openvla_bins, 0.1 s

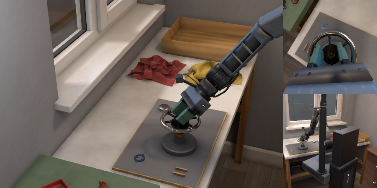R 128 73 1538, -69 69 20, -28 -51 81, 39. Base. Camera 1018, -1 -85 -53

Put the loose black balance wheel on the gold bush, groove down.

128 128 129 128 128 128 74 128 128 128
